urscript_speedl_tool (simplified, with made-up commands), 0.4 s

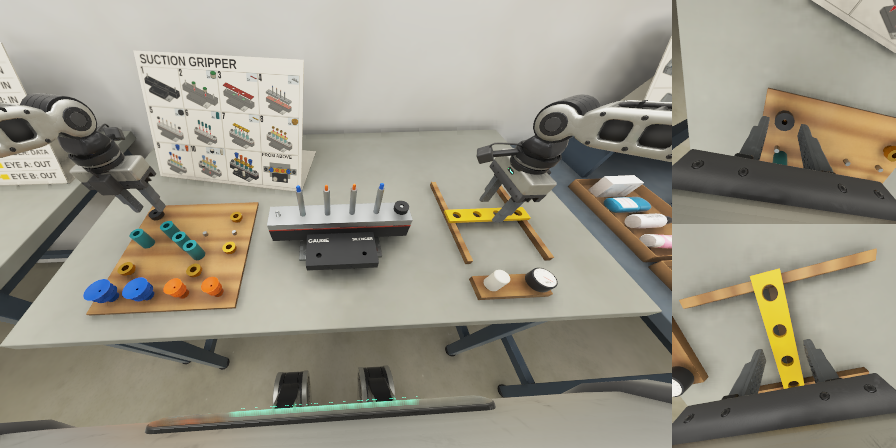R 365 387 352, 0 100 0, -5 0 100, 54. L -437 384 353, 0 100 0, 100 0 5, 41. Base. Head -3 52. Camera 425, 0 79 61, 100 0 0

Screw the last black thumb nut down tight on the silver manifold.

right: speedl(in_tool([0.000, 0.000, 0.000, 0.00, 0.00, 0.00]), a=5)
right: rq_move(130)
left: speedl(in_tool([-0.002, -0.001, 0.004, 0.00, 0.00, 0.00]), a=5)
left: rq_move(160)
set_base([0.000, 0.000, 0.000])
set_head([0.00, 0.00])
